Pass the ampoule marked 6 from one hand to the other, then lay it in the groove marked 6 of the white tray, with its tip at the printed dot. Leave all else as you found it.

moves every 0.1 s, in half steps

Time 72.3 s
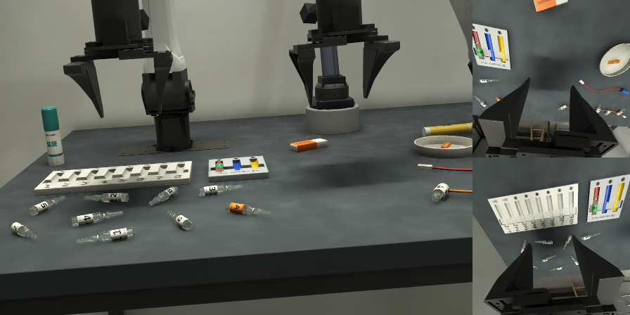C514 R458530437501600501600499504075 L529530446500600501600500504075

R500500500500500500496
R502502489502498501500
R504502474504494500487
R510502450506488499500
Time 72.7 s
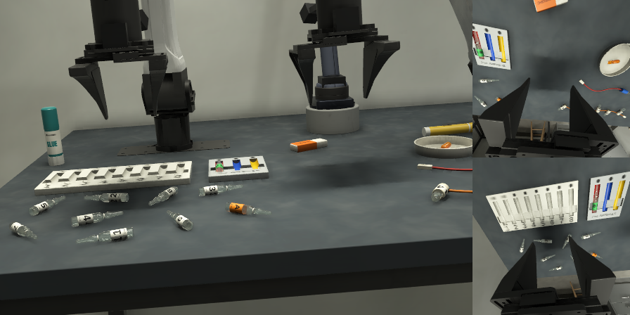C514 R459530435501600503600499506062 L529530446500600501600500503075

R519502425503480499489
R527506408500476500500
R533514400500472500489
R540520400503470499500
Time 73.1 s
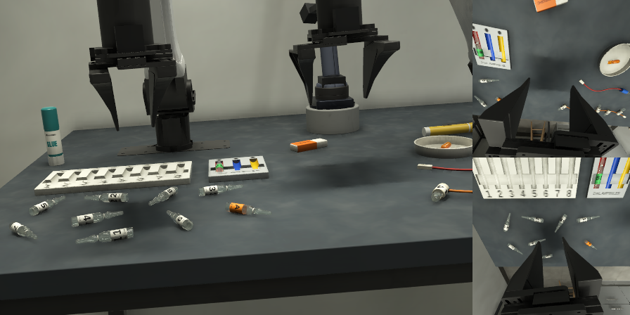C514 R464532416501600502598498521040 L529530446500600501600500504075

R548526402504470500491
R552534410504472500500
R553542424503474499495
R546544439502476501500
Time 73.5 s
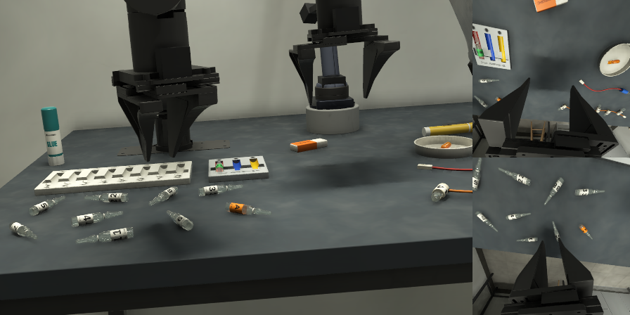C514 R474538399501600503593498537026 L529530446499600501600500504075

R539546449499482502500
R528548468502488501500
R514552492504492500500
R506546502
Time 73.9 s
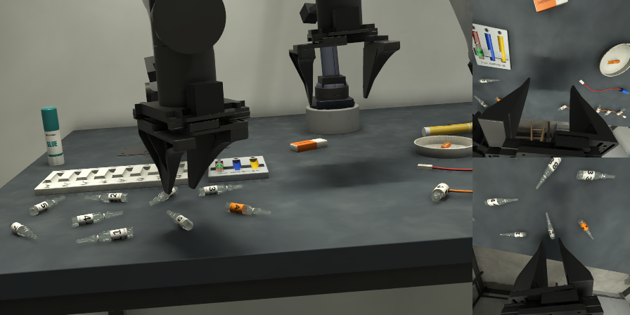C514 R478546395501600503590498543026 L529530446499600501600500504075

R502538501503496502500
R502526501
R502518501
hold
hold
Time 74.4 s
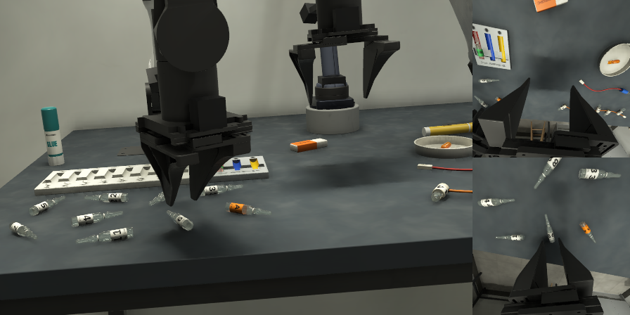C514 R478548395501600504590498543026 L529530446500600501600500504075

R502516501
R502524501
R502532501502498501497
R502538501
R502538501500496500500
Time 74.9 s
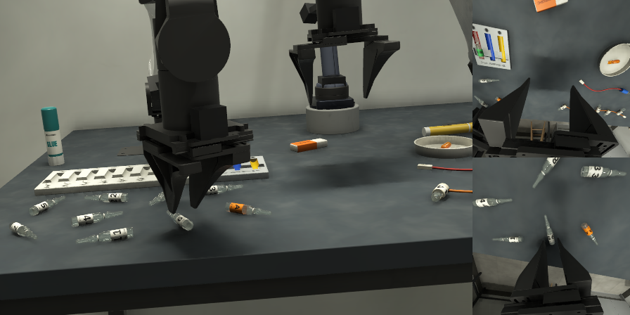C514 R479551394501600503590498543023 L529530446499600501600500504075

R500534500
R502530501
R503522499
R502520501
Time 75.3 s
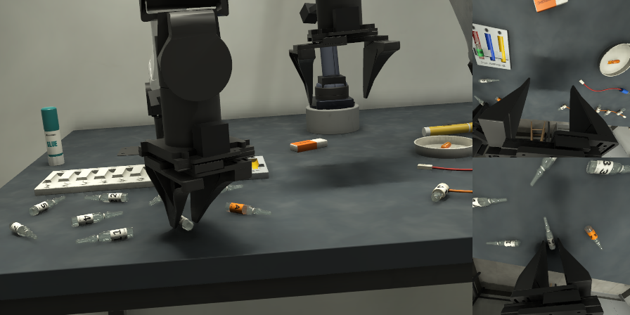C514 R479554394501600502590498544023 L529530446499600501600500504075

R501520503502498501500
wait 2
R502512504503498499497
R501510503
hold
R503510502
hold
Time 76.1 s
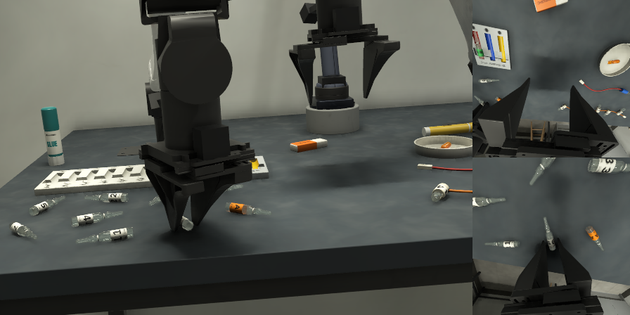C514 R479555394501600502590498544023 L529530446499600501600500504075

hold
R502508501500500500497
hold
R502510504503498499497
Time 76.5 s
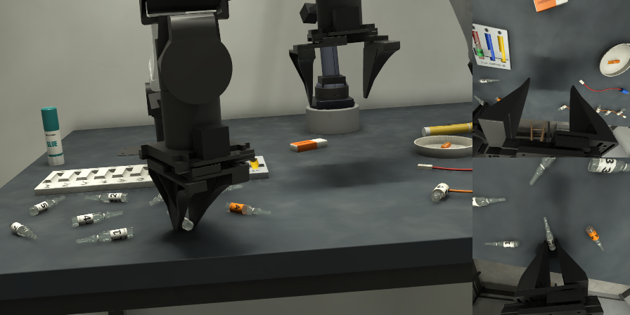C514 R479555394501600502590498544017 L529530446499600501600500504075

hold
R501508503502500501497
hold
R502510501501500498497
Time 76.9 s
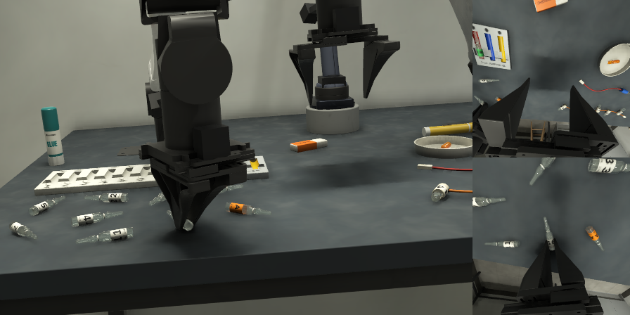C514 R479555394501600502590498544011 L529530446500600501600500504075

hold
hold
R503482502500498500500 L483510494500500507500
R502458501497500498500 L461520487499500516492
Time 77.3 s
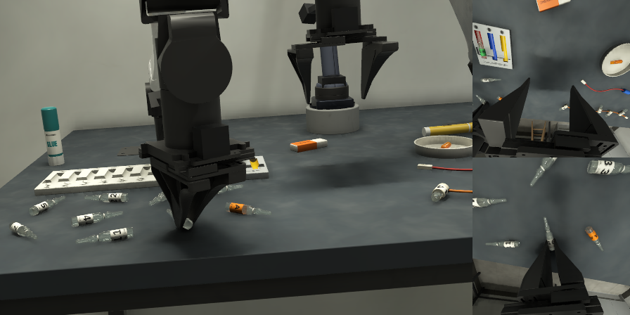C514 R478554395501600503590498544010 L527530446496600500600504504075

R496438502496504491500 L440526479500500526500
R492430505496508483500 L430530472501500529487
R483434513494514475500 L422530470500500533500
R476448523496518469500 L417526466501502536494
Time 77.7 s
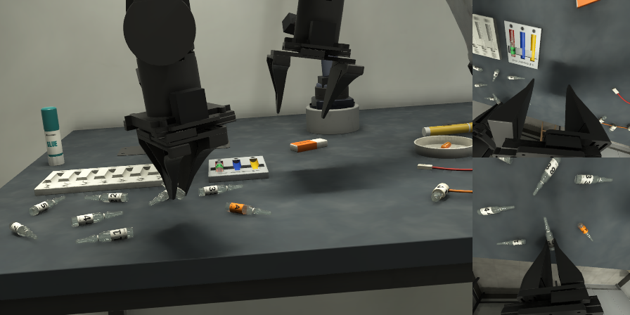C514 R476545397512599503592488537010 L513534441475597498597525503054

R474462533500520467500 L415514465499502539500
R476472537500520467500 L417508466497504538493
R481476538500518467500 L417500466496504540500
R485476538497518467500 L419498468496506540494
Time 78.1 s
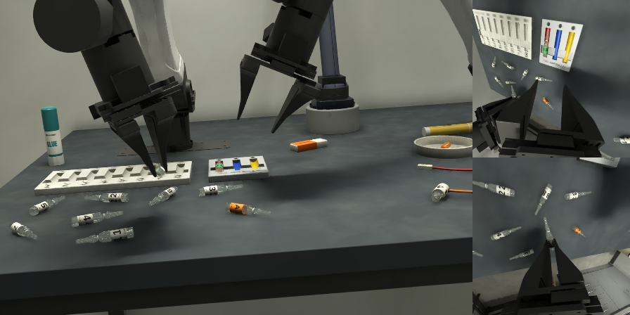C514 R471541404534594502591467524010 L498534435451587497587549499041

R486474536493520467500 L423494468496506540500
R489472536491520466500 L428492471494508539493
R491472532490520468500 L432488473494510539500
R492474531490518470500 L435486475495510537495
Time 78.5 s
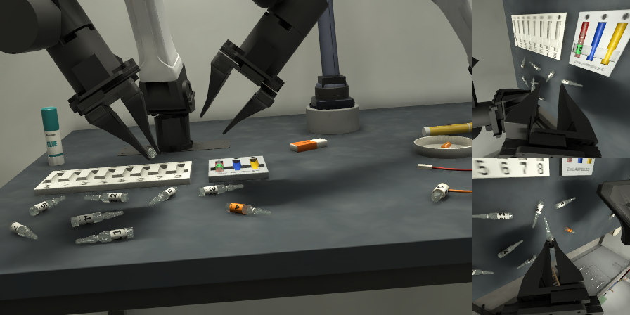C514 R469537412552585493585449512010 L484531431430572498571569491029

R496476526492514476500 L441488477495510535500
R497480519491512480500 L445490479493510533500
R499484513492508486500 L454498487497508524500
R498486511492506490500 L462508493500506512500
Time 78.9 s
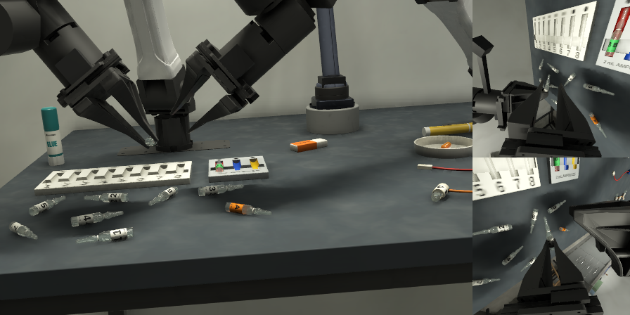C514 R469535415561578487579439507010 L475530429419558500557580484029

L476514497
L486518503504500498500
L493516507
hold
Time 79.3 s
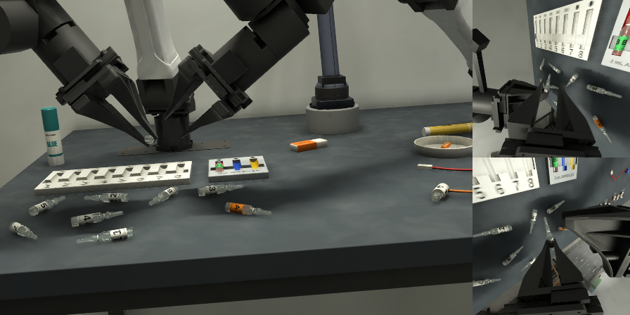C514 R468534416562577486578438506010 L473530428418558500557581484029

L494514506
hold
hold
L482514503501500503496
L469516500499500509493
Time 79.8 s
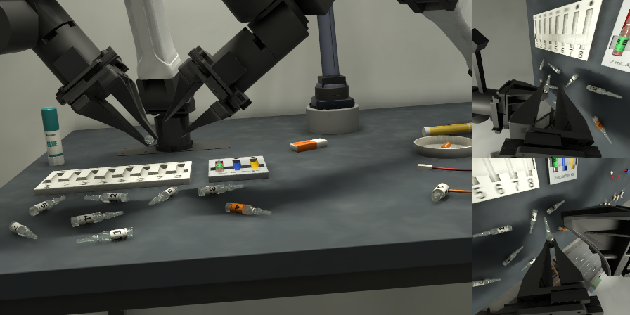C514 R468534416562577486578438506010 L473531428418557500557581484025

L465518499498500511500
L469516500499500509500
L476516501500500507500
L477514502500500507497
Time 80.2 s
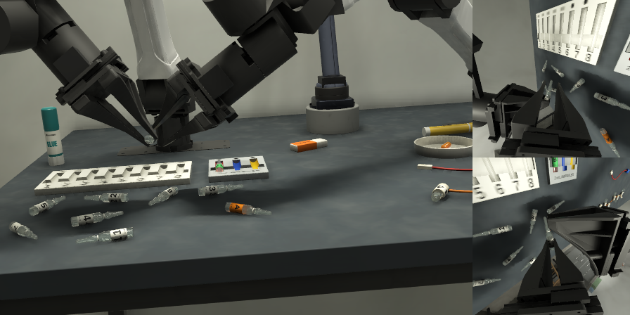C514 R468534416562577486578438506010 L468534428415553499552584483022

L480510502
L483512504502500504500
hold
hold
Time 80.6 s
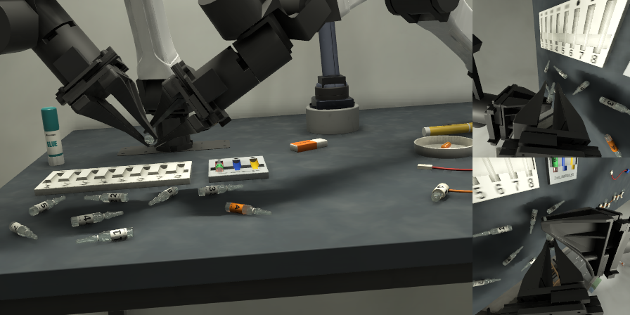C514 R468534416562577486578438506010 L466534427414551499550585484019

hold
L495510504502500501497
L497510505502502501496
L497510508503502499497
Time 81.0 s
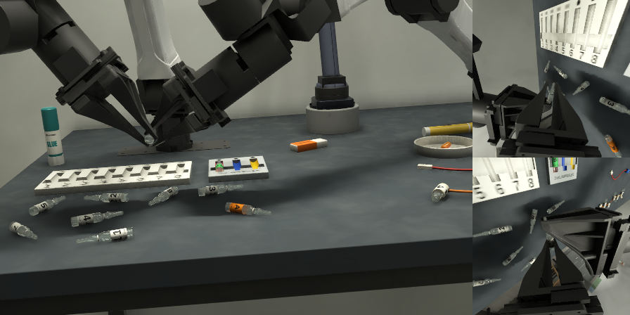C514 R468534416562577486578438506010 L466534427414551499550585484013

hold
L497508505502502501497
hold
L496506507502502501497
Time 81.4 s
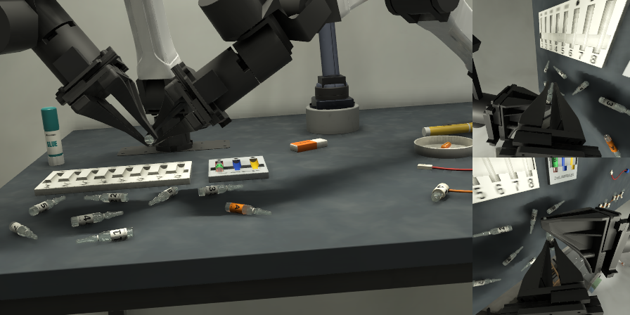C514 R468534416562577486578438506011 L466534427414551499550585484007

hold
hold
R499494497497500498518
R498496499 L498504506
hold
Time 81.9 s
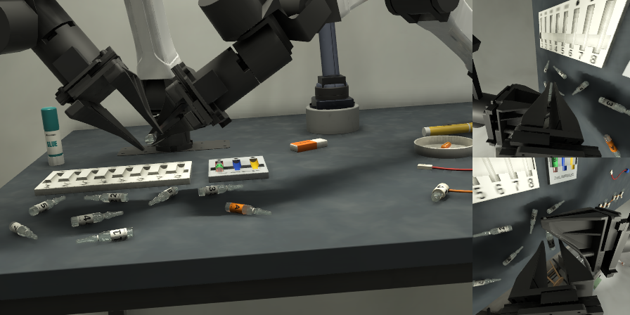C514 R468534416562577486578438506028 L466534427414551498550585484007

R498494499
R490480501
R479466503
R467452507494502501500
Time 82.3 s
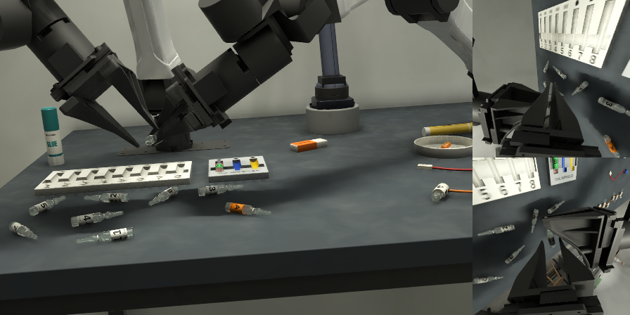C514 R466532417562577486578438506028 L466534427414551499550585484007

R460448518496502502500 L498502511503502499500
R455454545498506503500 L499500528509502496500
R453464567501508503500 L502498549517502492500
R459472576499510502500 L500500575526504488500
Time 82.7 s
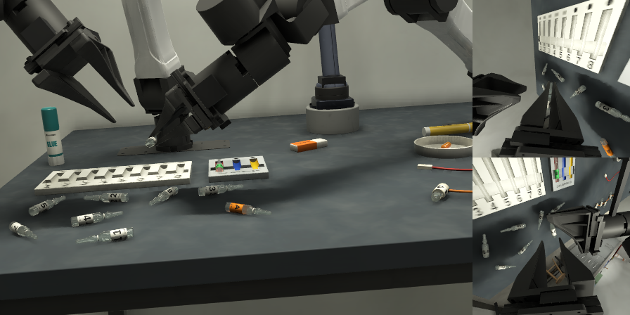C514 R458525424561577483579438502028 L466535431415553501553584488007

R473480573502510501500 L496492592532504487500
R484488563502508501500 L492484602534502484500
R492492550502504501500 L496480599534500484500
R496494536502502501500 L496484589531500484500
